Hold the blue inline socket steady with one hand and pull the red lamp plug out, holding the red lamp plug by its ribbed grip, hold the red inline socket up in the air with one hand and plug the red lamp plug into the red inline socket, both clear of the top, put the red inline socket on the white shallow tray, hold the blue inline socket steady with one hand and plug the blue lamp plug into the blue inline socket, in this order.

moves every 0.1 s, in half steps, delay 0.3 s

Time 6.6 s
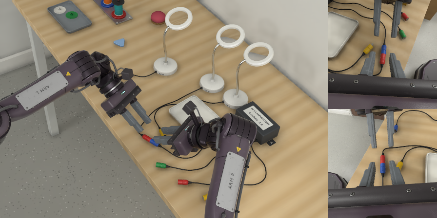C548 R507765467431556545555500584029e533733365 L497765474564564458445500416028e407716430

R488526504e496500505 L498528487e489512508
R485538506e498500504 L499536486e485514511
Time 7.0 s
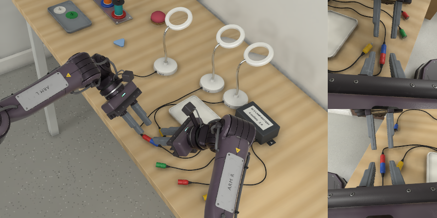C548 R506768467431556545555500584029e533734364 L498768473564564458445500416028e405717431

R493516500e497498507 L499516491e506516495
R494506499 Le508512494
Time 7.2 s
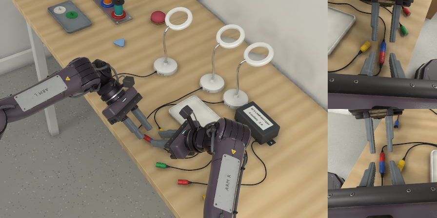C548 R505772468431556545555500584029e533734364 L499773472564564458445500416028e404718432

L496500495
hold
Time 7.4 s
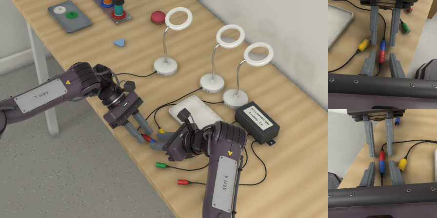C548 R504774469431556545555500584029e533734364 L499775472564564458445500416028e404719432

R498498497500500500471 L496500495500500500471
hold
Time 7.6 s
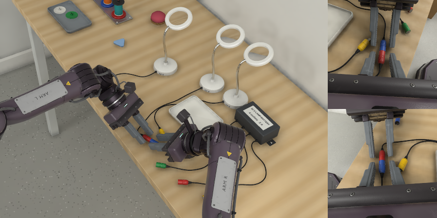C548 R504774469431556545555500584029e533734364 L499775472564564458445500416029e404719432

hold
hold
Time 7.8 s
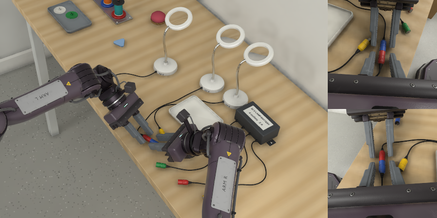C548 R504774469431556545555500584029e533734364 L499775472564564458445500416028e404720431

L495500494
hold
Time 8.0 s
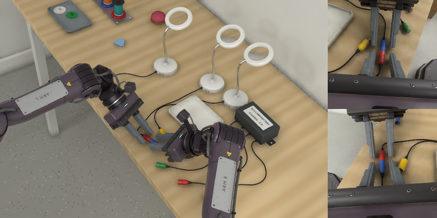C548 R504774469431556545555500584029e533734364 L499775472564564458445500416020e404720431

hold
hold
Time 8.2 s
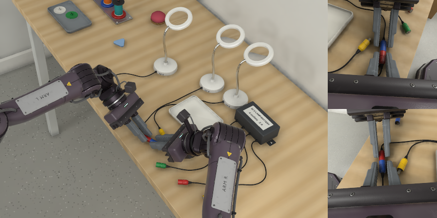C548 R504774469431556545555500584013e533734364 L499775472564564458445500416013e404720431

hold
L490500497
L483500500
L475498506
L469498512
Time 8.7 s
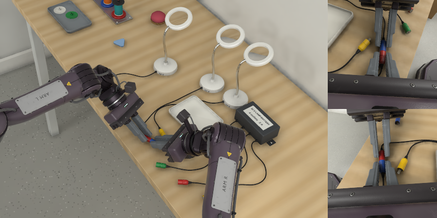C548 R504774469431556545555500584013e533734364 L499775472564564458445500416012e404719432

L471498514
L472498513
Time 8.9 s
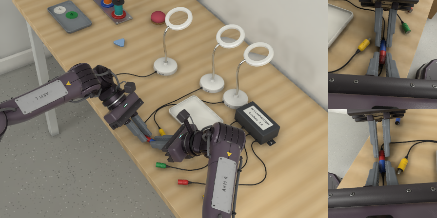C548 R503774469430556545554500584013e533734364 L499775472565563458445500416012e403719433

L481498504
hold
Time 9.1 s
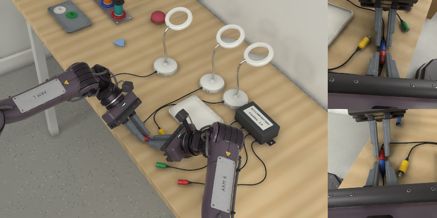C548 R503774469430555545554500584013e533734364 L497775473565563457445500416012e401719433

hold
hold
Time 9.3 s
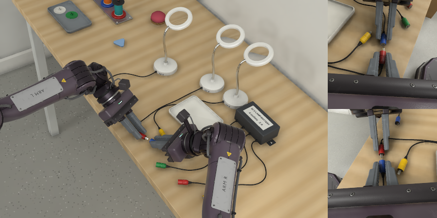C548 R504774469431556545555500584013e533734364 L494775475564564458445500416012e401719434

hold
L494498495
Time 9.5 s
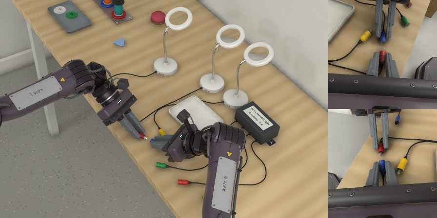C548 R504774469431556545555500584013e533734364 L494775475564564458445500416012e400718434

L491496491
L491496491
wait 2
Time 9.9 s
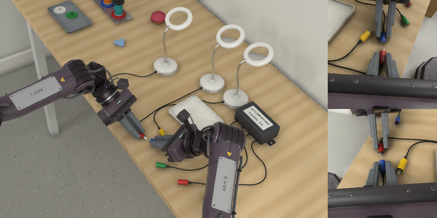C548 R504774469431556545555500584013e533734364 L494775475564564458445500416012e399718435

hold
hold
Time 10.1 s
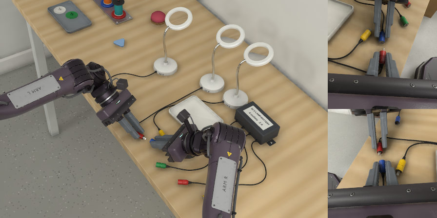C548 R504774469431556545555500584013e533734364 L493775474564564458445500416012e399718435

R496498498500500500514
hold
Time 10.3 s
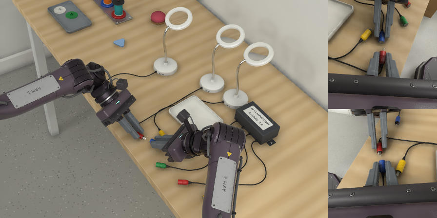C548 R504774469431556545555500584013e533734364 L494775474564564458445500416012e399718435

hold
hold
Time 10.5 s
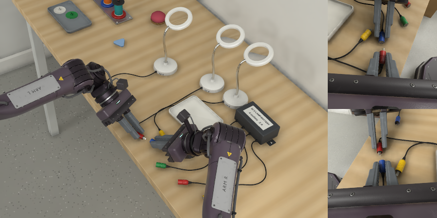C548 R504774469431556545555500584013e533734364 L494775474564564458445500416012e399718435

hold
R500482497 L497482500
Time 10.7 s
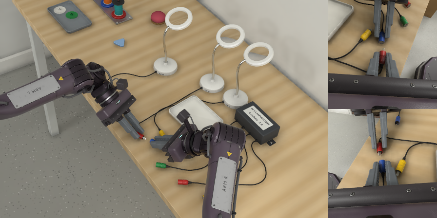C548 R504774469431556545555500584022e533734364 L494775474564564458445500416012e399718435

R504460492500500500511e506472501 L502460503
R519452472500498497500e515462484 L506450505509502491500
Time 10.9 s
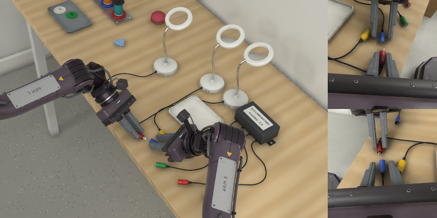C548 R504775469431556545555500584027e533734364 L494775474564564458445500416012e399718435

R535456445500494497500e523458471 L509454509520504483500
R544472424499490498500e523452454 L507468513526504478500
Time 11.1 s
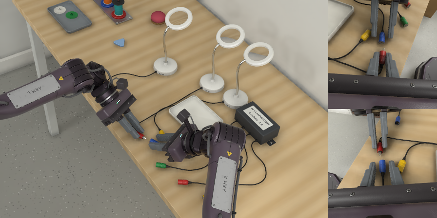C548 R504772469430556545555500584034e534732363 L494772475564564458445500416012e400716434

R550492412499488498500e524452448 L506484508527504476500
R554504407498486497500e517456455 L506492508527504476500
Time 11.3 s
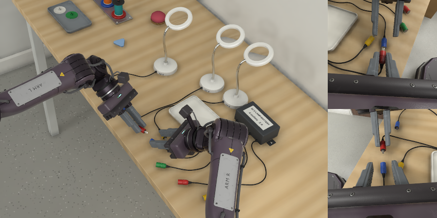C548 R508767465431557544554500584038e536727359 L495767476567563460444506417012e398713435

R552504405498486497500e512456459 L506492508528504475500
R543504420499488498500e508462470 L506494505524504478500
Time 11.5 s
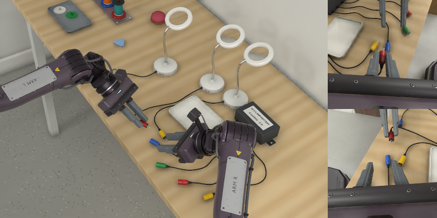C548 R513765456429557541550500586038e539722352 L497764478571561465444520419012e392713438

R533502439499490498500e502468486 L502494503518504484500
R519500464e500482500 L501496502511502492500
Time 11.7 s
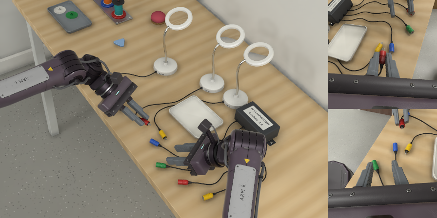C548 R519765446428558537546500589038e541717346 L498763479576558471445533423012e387714440

R505500486e496492508
Re498496511
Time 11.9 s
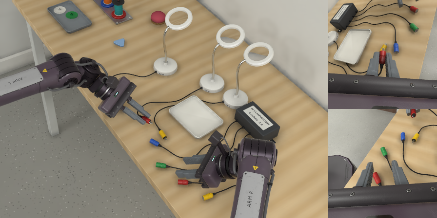C548 R524766437427559534542500591038e541714342 L499763479580554474447544427012e384715441

hold
R496498498 L496498498
